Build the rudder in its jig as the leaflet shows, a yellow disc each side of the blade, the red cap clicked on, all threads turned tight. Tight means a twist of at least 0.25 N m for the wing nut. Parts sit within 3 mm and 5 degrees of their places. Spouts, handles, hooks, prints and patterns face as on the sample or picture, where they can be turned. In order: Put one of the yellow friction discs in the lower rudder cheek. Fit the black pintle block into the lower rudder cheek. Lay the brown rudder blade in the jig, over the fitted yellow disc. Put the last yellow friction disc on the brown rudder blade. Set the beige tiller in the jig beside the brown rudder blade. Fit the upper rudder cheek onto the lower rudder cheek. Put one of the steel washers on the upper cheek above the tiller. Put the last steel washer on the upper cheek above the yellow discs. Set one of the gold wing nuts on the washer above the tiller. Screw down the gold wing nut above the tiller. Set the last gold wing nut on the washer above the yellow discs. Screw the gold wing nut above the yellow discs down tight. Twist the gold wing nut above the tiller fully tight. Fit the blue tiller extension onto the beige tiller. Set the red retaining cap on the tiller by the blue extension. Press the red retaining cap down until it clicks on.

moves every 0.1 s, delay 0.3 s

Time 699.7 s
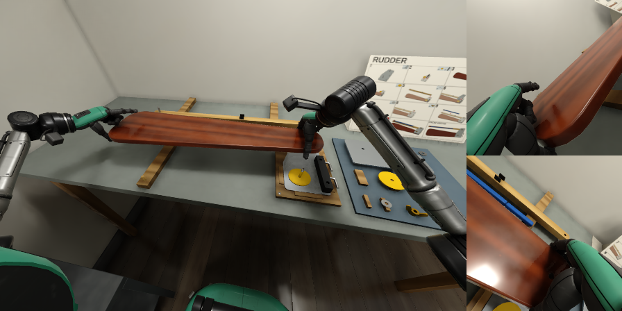C545 R552584344500600497516503599096t515489623i521611621m505601626r487602622l473599605e594575260 L392585368533585542447553434057t515486609i524373613m506457574r490460566l479461560e387575258 E510538

R500497498501500500500 L500498498500500500500
R500498496 L500498496
R499500493 L499497493
R497502487 L497498487
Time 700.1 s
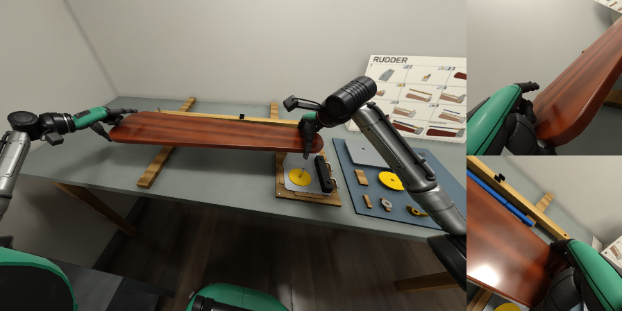C545 R552585344499600497516503599096t515489623i521611621m505601626r487602622l473599605e594575260 L392585368533585541447553434056t515486609i524373613m506457574r490460566l479461560e387575257 E510538

R496503482502500499500 L496500482
R495505477i500477506m500482500r501492501l501501500 L495503478
R494507474 L494505475
R494508474 L494506475500500501500
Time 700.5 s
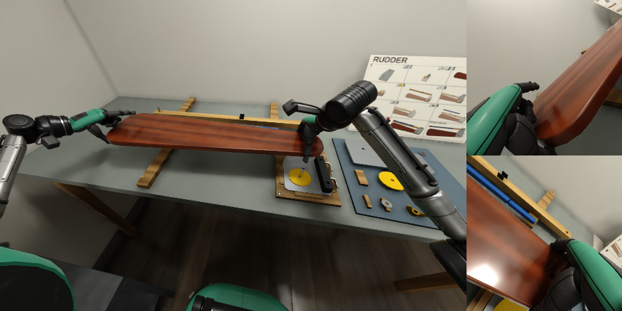C545 R551586340499600497516503599096t515489623i521611621m505601626r487602622l473599605e595576258 L392586365534584542447554434056t515486609i524373613m506457574r490460566l479461560e387576255 E510538

R495508476t496516502i500478506m500483500r501493501l499501500 L495507477
R496507481501500500500l498504498 L496506481500501500500
R497505485l499501500 L497505485
R498503491l500498501 L498503491
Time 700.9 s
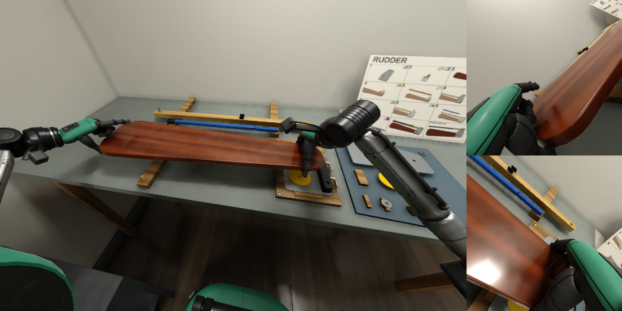C545 R548590330499600498516502599096t515489623i521611621m504601626r487602622l473600605e598580252 L389589355533584543447554435057t516486609i524373613m506457574r490460566l479461560e387580246 E510538

R499501496501500499500 L499501495
R500500498l499500500 L500499498
hold
hold
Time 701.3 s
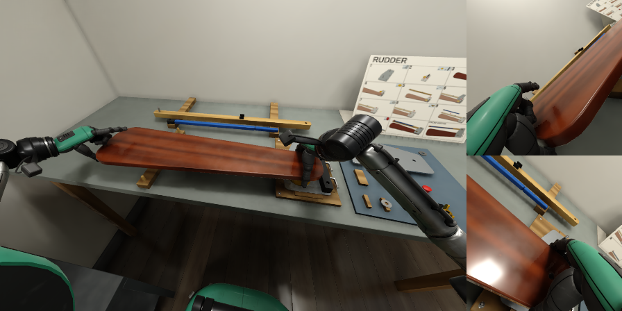C545 R547593325499600498516502599096t516487622i521611621m504601626r487602622l472601604e599582247 L388592350534584543447554435057t516486609i524373613m506457574r490460566l479461560e389583242 E510538

Rl500504498
hold
L500496499
Rt495518502l500499500
R500498500
R500499500m501483500l500501499
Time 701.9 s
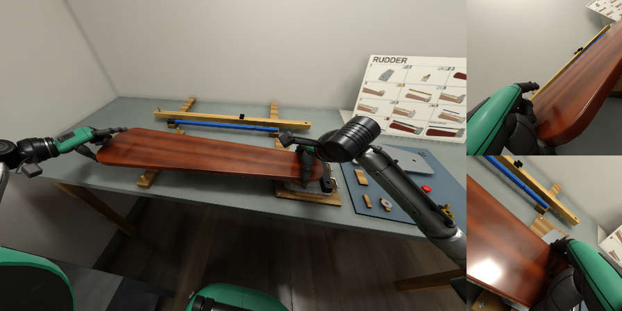C545 R547594324499600498516503599096t515487622i521611621m504601626r487602622l472604603e599582247 L388593350534584542447554435057t516486609i524373613m506457574r490460566l479461560e389583241 E510538

R501499500l500504498 L501498499
R501500500 L501499499
R501501499 L501500499
R501501499i500479506l500498501 L501500500
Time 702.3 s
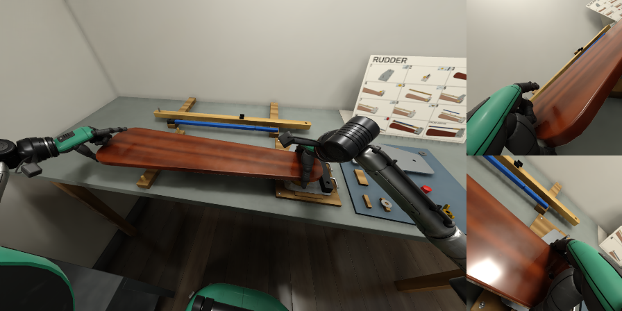C545 R547594325499600498516503599096t515488622i521611621m505601626r488602622l472604602e599582247 L388592350534584542447554435057t515486609i524373613m506457574r490460566l479461560e389583241 E510538

R500501500 L501500500
R500500500 L500500499
R500500499i500478506l500501499 L500500498
L500500498
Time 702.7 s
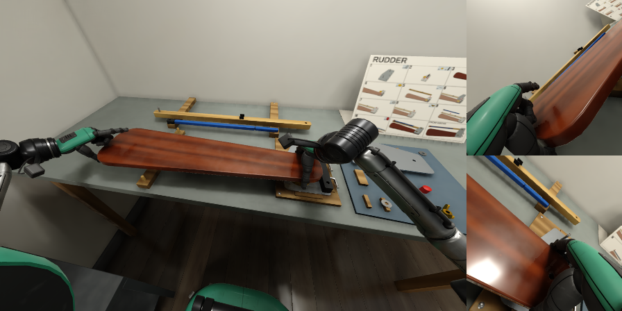C545 R548595325499600497516503599096t515488622i521611621m505601626r488602622l472606601e599582246 L388593350534584542447554435057t515486609i524373613m506457574r490460566l479461560e389584242 E510538

hold
R500498499
hold
hold
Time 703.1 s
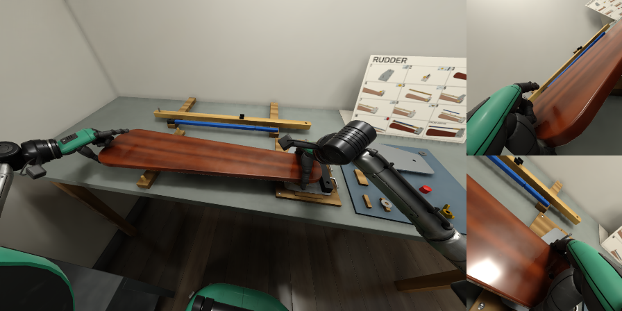C545 R548596325499600498516503599096t515488622i521611621m505601626r488602622l472605601e599583246 L388595350534584542447554435057t515486609i524373613m506457574r490460566l479461560e389584242 E510538

L500497498
R500498499 L500498497
R500499499 L500499496500499501500
R500500499 L499500496
R500501499502499499500 L499500496
R500501500 L499501496
R500502500 L500501497
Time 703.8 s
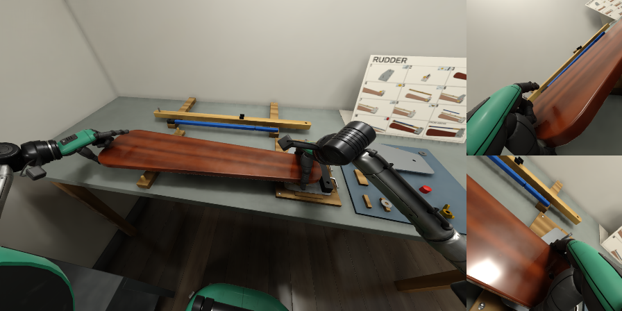C545 R547596325499600498516503599096t515488622i521611621m505601626r488602622l472605601e599583246 L388595350534584542447554435057t515486609i524373613m506457574r490460566l479461560e390584241 E510538

R500504500 L500501499
R500505499 L500501500
R500506499 L500501500
hold
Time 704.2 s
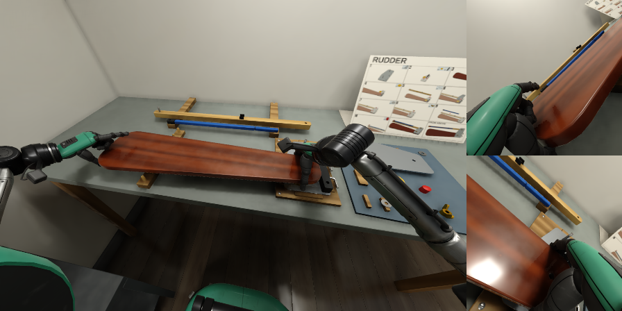C545 R547597325500600499515501599096t515488622i521611621m505601626r488602622l472605601e599583245 L388596349533584543447554435057t516487609i524373613m506457574r490460566l479461560e390585240 E510538

R501507499 L501499500
hold
hold
L500497500
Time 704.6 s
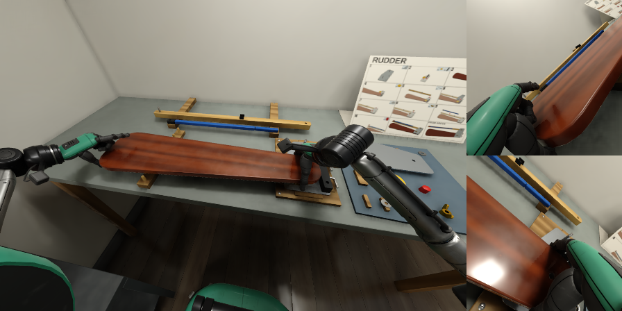C545 R547598326500600499515501599096t515488622i521612621m505601626r488602622l472605601e599583245 L388598349533584543447554435057t516487609i524373613m506457574r490460566l479461560e391586240 E510538

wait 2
R500506499 L500496499
R500504498 L500495499
R501504499 L501496500
R501504501 L501497502
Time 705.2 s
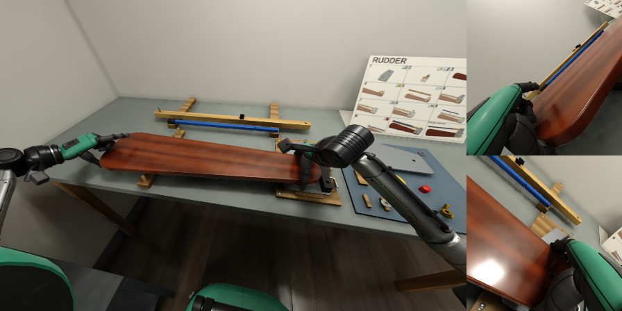C545 R548598326500600499515501599096t515488622i521612621m505601626r488602622l472605601e600583245 L388598349533584543447555435057t516487609i524373613m506457574r490460566l479461560e391586240 E510538

R500504500 L500497501
hold
R501504499 L501498499
L502498499
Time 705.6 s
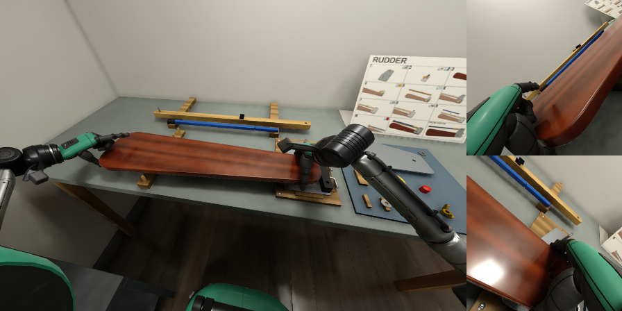C545 R548597326500600499515501599096t515487622i521612621m505601626r488602622l472605601e599583245 L388597349533584543447554435057t516487609i524373613m506457574r490460566l479461560e391585240 E510538

L500498499
R500504498 L499497499
R500504499 L500497500
R502504500 L502497501
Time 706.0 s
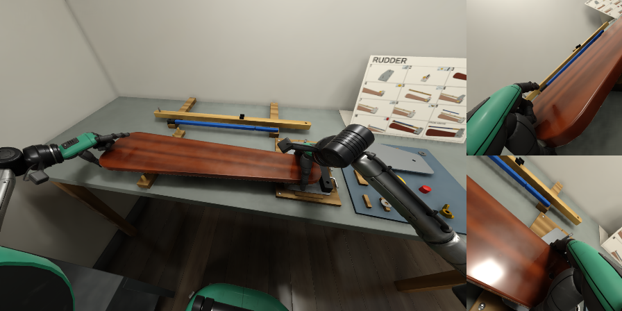C545 R548597325500600499515501599096t515488622i521612621m505601626r488602622l472605601e600583245 L388597349533584543447554435057t515486609i524373613m506457574r490460566l479461560e391585240 E510538

R501504500 L501498500
hold
R500505499 L500499499
R500506499
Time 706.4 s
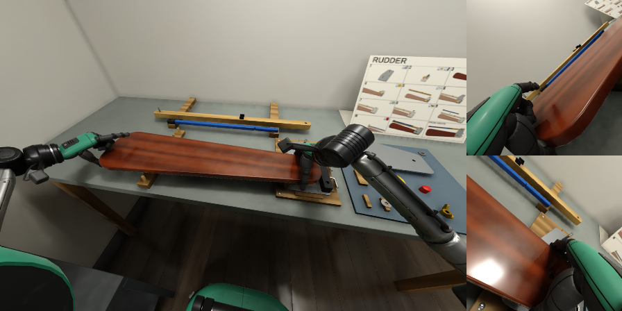C545 R548597325499600499515501599096t515488622i521612621m505601626r488602622l472605601e599583245 L388597349533584543447554435057t516487609i524373613m506457574r490460566l479461560e391585240 E510538

L500499500
R501507499
hold
L501498500
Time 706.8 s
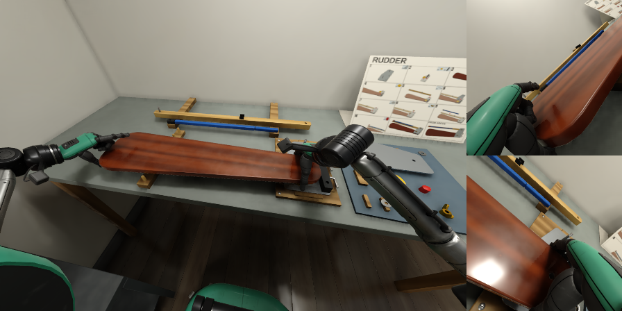C545 R547598326500600499515501599096t515488622i521612621m505601626r488602622l472605601e599583245 L388598349533584543447554435057t516487609i524373613m506457574r490460566l479461560e391586240 E510538

hold
R500505498 L500497498
R500504497 L500495498
R501504499t497517502i500479506m500483500r502492502l500501500 L501496501
R501504502 L501497503
R499504501 L499497501
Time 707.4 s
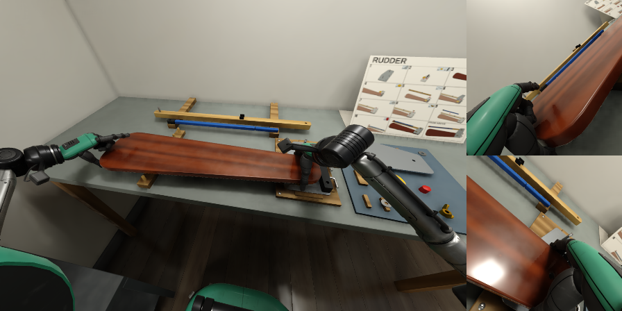C545 R548597325500600499515501599096t515488622i521612621m505601626r488602622l472605601e599583245 L388598349533584543447554435057t516487609i524373613m506457574r490460566l479461560e391586240 E510538

R498504500r501493501l500498501 L498497499
R501504499 L501498499e497497496
R503504498 L503498499
R501504498 L501498498
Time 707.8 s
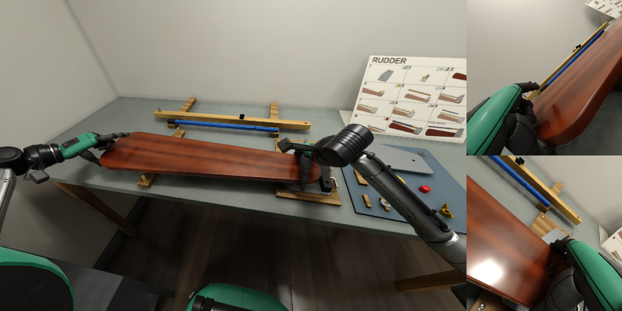C545 R547597326500600499515501599096t515488622i521612621m505601626r488602622l472606601e599583246 L388597349534584543447555435057t516487609i524373613m506457574r490460566l479461560e391585241 E510538

R498499499l500501499 L498497498
R499497500 L500497499
R502497501 L502497501
R501497500
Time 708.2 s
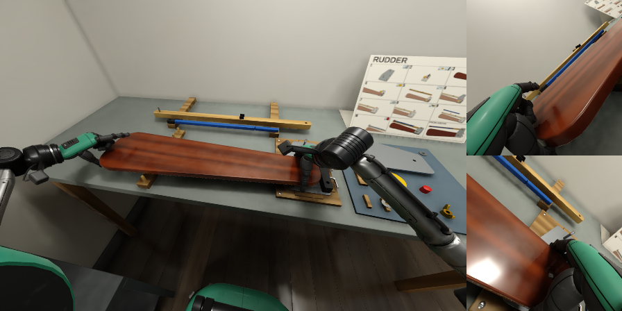C545 R548599325500600498515502599096t515488622i521612621m505601626r488602622l472605602e600583244 L388597348533584543447554435057t516487609i524373613m506457574r490460566l479461560e390585239 E510538

L500497498
R499499499 L499498498
R499500499 L500500498
hold
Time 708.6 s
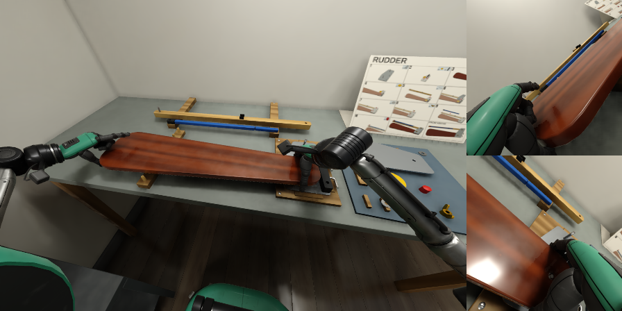C545 R548599325499600498515502599096t516488622i521612621m505601626r488602622l472605601e599583244 L388597349533584543447554435057t515486609i524373613m506457574r490460566l479461560e390585240 E510538

L500498499
hold
hold
R500499499 L500501498
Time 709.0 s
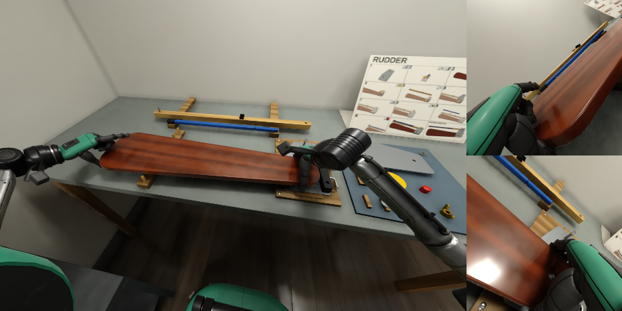C545 R547600325499600498515502599096t516488622i521612621m505601626r488602622l472606601e599584244 L388598349533584543447554435057t515486609i524373613m506457574r490460566l479461560e390585239 E510538

R500501499 L500504498500499500500
R500503499502500498500 L500507498501499499500
R500504499503500498500 L501507498
R500503499 L501505498
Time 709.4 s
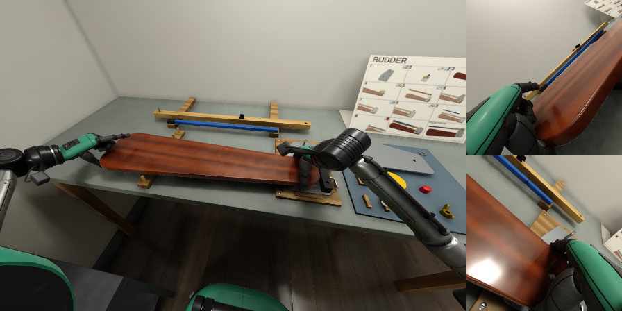C545 R547600325499600498515502599096t516488622i521612621m505601626r488602622l472606601e599584244 L388599349533584543447554435057t515486609i524373613m506457574r490460566l479461560e390585240 E510538

R500503499t496518502m500485500 L501501499500500500500
hold
R500502499500500499500
L500498499
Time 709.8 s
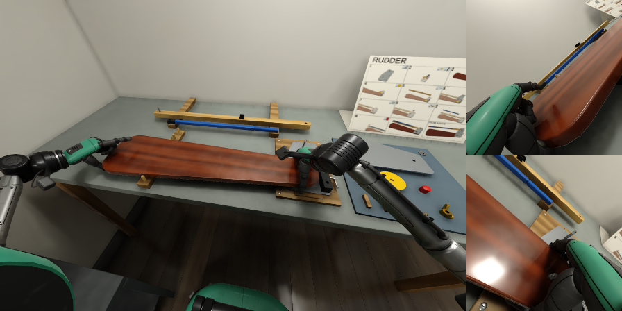C545 R548601325501600501515499599096t515488622i521612621m505601626r488602622l472606601e600584243 L388602349534583544448556435057t515486609i524373613m506457574r490460566l479461560e392587239 E510538

hold
Rt496515501i500482505m500486500r501495501
Rt497510501i500485505m500488500r501496501l500501500
Rt498506500i500488504m500489500r501497501
Rt499503500i500490504m500490501r500495501
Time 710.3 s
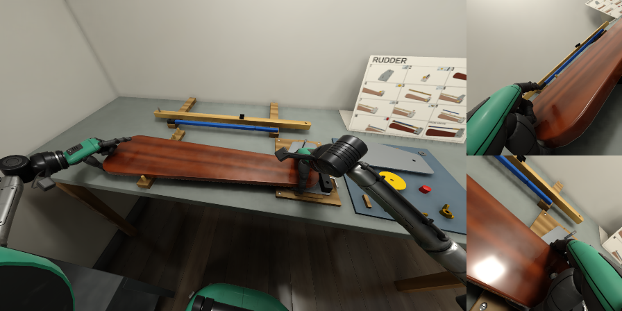C545 R547602325501600502515498599096t515488623i521612621m505602626r488602622l472606601e600584243 L388602349535582545448557436057t515487609i524373613m506457574r490460566l479461560e392587239 E510538

Rt499501500i500492503m499491500r500496501l500498501
Rt499501500i500494502m499493500r500498500
R500502498t499501500i500495502
Rt499501500l500502499
Rt499501500i501497502r500498500
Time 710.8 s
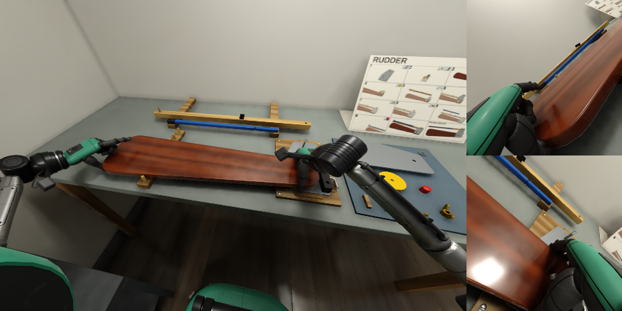C545 R547602325501600502515498599096t515488622i521610621m505600625r488601623l472606601e600584242 L388603349535582545448557436057t515487609i524373613m506457574r490460566l479461560e392587239 E510538

R500503498498500501500t499501500i500497501m500496500r500499500
Rt500501500i500499500m500499500l500499501 L501498499
Rt500501500i500500499m500501500r500501500l500499500
Rt500499500i500502499m500502501r500502500l500501499
Rt500498499i500502499m500502501r500503500
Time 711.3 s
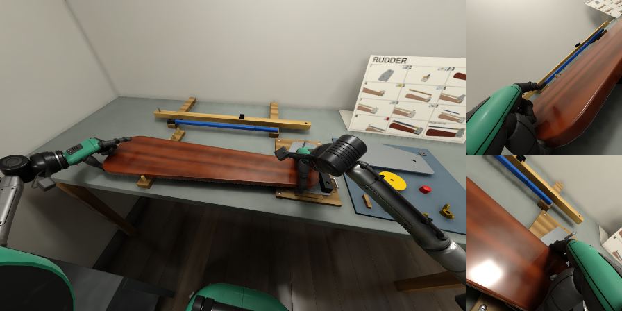C545 R547602326501600502515498599096t515486621i521611622m504599625r488600622l472607601e600584243 L388603349535582545448557436057t515487609i524373613m506457574r490460566l479461560e392587239 E510538

Rt500497499i500503499m500502501l500503498
Rt500495498i500506496m500505500r500507498l500505496
Rt501493497m500512496r500513494l500506496
Rt498495498i500503498m500515493r500512494 L500498500
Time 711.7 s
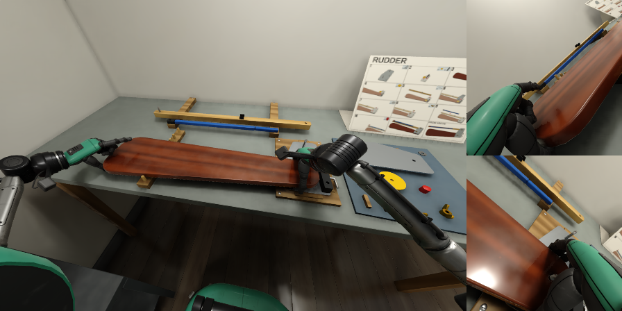C545 R547602326501600501516499599096t515485621i521611621m504602625r487602622l472607600e599584243 L388603349535582545448557436057t515487609i524373613m506457574r490460566l479461560e392587239 E510538

Rt500497499i500500501m500513493
Ri500499501m500505497r500503498
Rm500499500 L500498499
Rm500497501l500501499 L499499498
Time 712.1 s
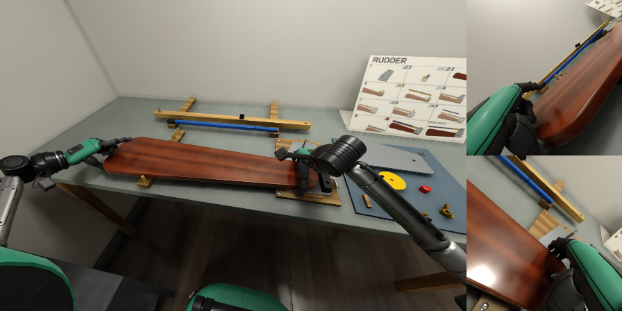C545 R547602325501600501515499599096t515478618i521617617m504615621r487614617l472614596e599585243 L388603349535583545448557436057t516487609i524373613m506457574r490460566l479461560e392587239 E510538

L497500498
L495499496
L492498494
L489498493
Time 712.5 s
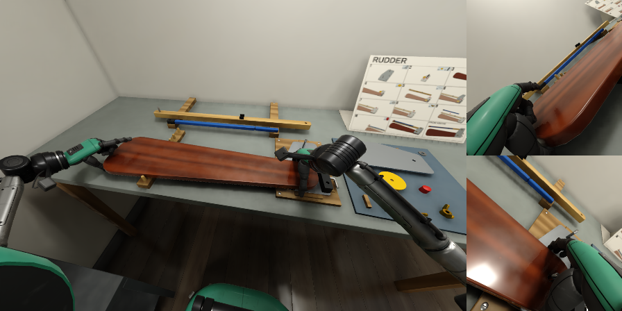C545 R547603325501600500515500599096t515477617i521616618m504618618r487617615l472614595e599584243 L388603349535582545448557436057t516486609i524373613m506457574r490460566l479461560e392587239 E510538

R500498499 L487497492
R500496499 L488494492
R501490500 L490489492
R501485500e502494507 L492483492
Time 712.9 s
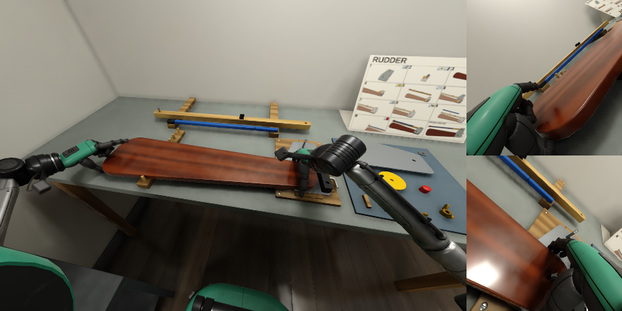C545 R547603325500600500515500599096t515477617i521616618m504618619r487617615l472615595e599584243 L386603347535582545448557436056t517486609i524373613m506457574r490460566l479461560e392587239 E510538

R500478500 L494474493
R499473500 L495467494
R500471500 L496464494
R500474500 L497466494e490488498
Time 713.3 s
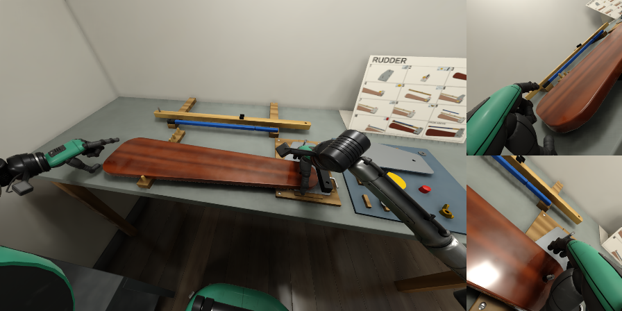C545 R547600325500600500515500599096t515477617i521616618m504618619r487617615l472615595e600583244 L381599344534583545448556436055t516485608i524373613m506457574r490460566l479461560e390585238 E510538

R500480499 L498474496
R500487500 L498484497
R500494500 L499492499
hold
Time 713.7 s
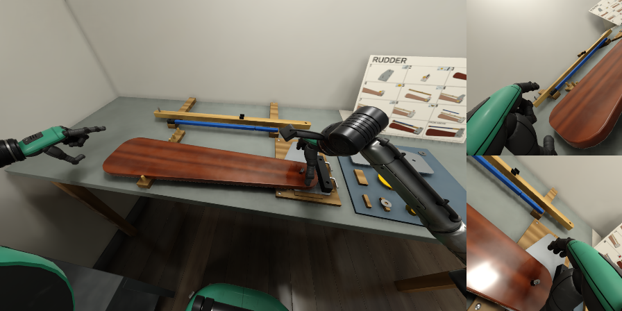C545 R547587325501600500515500599096t515477617i521616618m504618619r487617615l472615595e599580250 L379584341534583544448556435055t516485608i524373613m506457574r490460566l479461560e386581237 E510538

hold
hold
hold
hold
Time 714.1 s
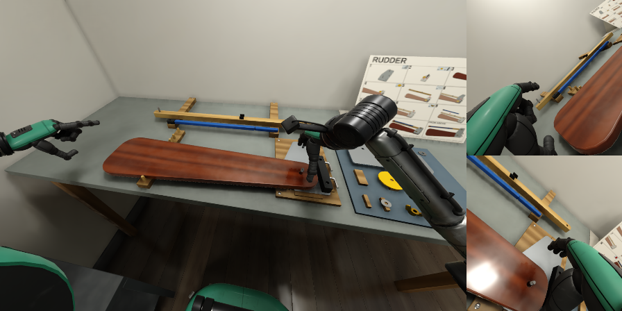C545 R547584325501600500515500599096t515477617i521616618m504618619r487617615l472615595e598579251 L378579340534583544448556435055t516485608i524373613m506457574r490460566l479461560e385579237 E510538

R500500501
hold
R500500500
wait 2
Ri501500500
Rt500502501i501497502m501498501r500491503l500498502
Rt500506504i502493505m501494504r500461502l500482509
Rt500510505i502492505m502491505r502430476l505443506
Ri502492504m502491505r502438456l507429478
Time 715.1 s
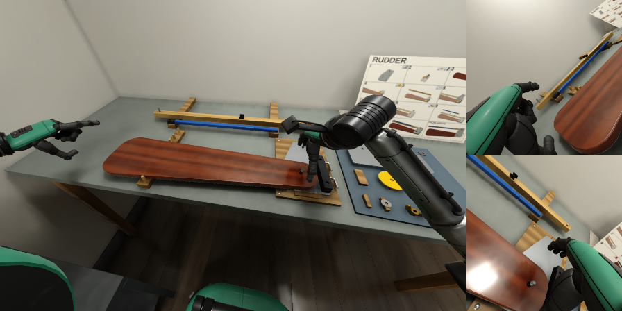C545 R547584325501600500515500599096t515477617i521616618m504618619r487617615l472615595e598579251 L378579340534583544448556435055t516485608i524373613m506457574r490460566l479461560e385579237 E510538

Rr504469453l505450456
Rr501493474l503481464
Rl501499482
Rr500499496
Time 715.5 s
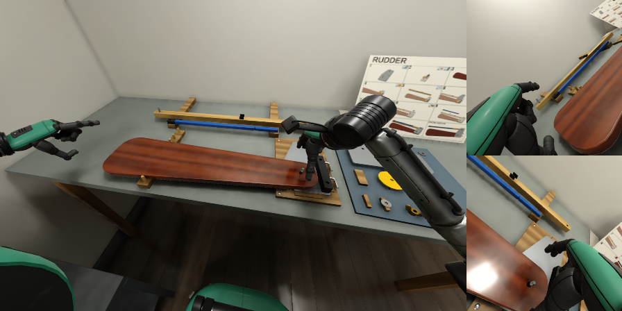C545 R547584325501600500515500599096t515486622i523608623m506609624r489547594l475557599e598579251 L378579340534583544448556435055t516485608i524373613m506457574r490460566l479461560e385579237 E510538

Rl501500498
Rl501500499
hold
R502500500
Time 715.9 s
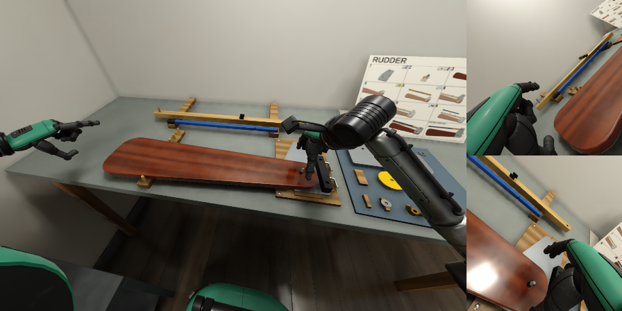C545 R547584325501600500515500599096t515487623i524606624m506606625r490540567l478539561e598579251 L378579340534583544448556435055t516485608i524373613m506457574r490460566l479461560e385579237 E510538

R508503502500503499500e507493499
R519507505498509498500e515484498
R533510507497515498500e522476496
R549512508497521498500e528468491
R565512506498528498500e531463486
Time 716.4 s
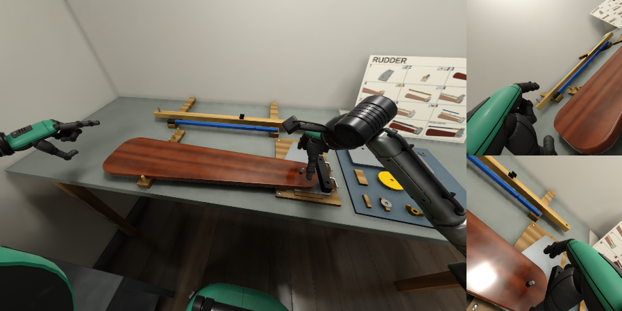C545 R549585326501600500517500599096t515487623i524606624m506606625r490540566l479539560e600578251 L378579340534583544448556435055t516485608i524373613m506457574r490460566l479461560e385579237 E510538

R579508502499533499500e530460480
R587505496501535499500e528460475
R589500489503536499500e523463472
R582498484504534500500e518470472
